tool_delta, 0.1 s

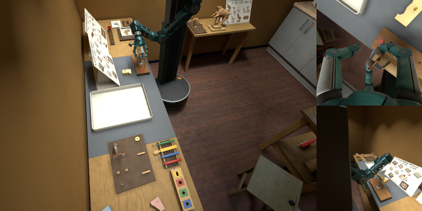R -82 872 1107, 19 92 -34, -23 38 90, 59, tips 0 -35 152, 34 19 153, -34 20 153. Base. Camera 1863, 5 82 57, 100 -6 0

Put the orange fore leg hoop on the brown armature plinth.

R500526498499500500485t500500500i465480483m536479483
